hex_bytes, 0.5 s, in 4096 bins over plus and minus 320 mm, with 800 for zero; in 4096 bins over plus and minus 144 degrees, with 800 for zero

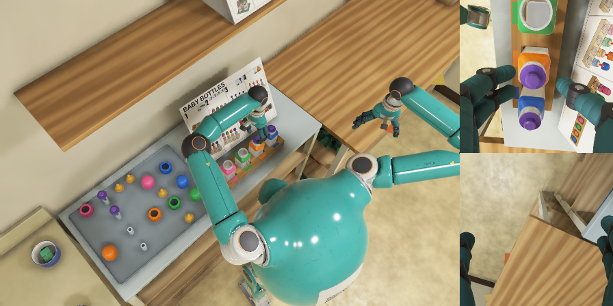R 555 1171 771, 0 100 1, -95 0 30, 126, tips 0 -75 146, 12 74 147, -12 74 147. L 119 1280 812, 3 100 -4, -69 5 72, 42, tips 0 30 146, 12 -29 147, -12 -29 146. Base. Camera 1453, 1 87 49, 100 -2 0

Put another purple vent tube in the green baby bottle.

800800800800800800000800800800800800800800800800AFB8DD8077F47FA7B6A7D800800800800800800800800800800800800
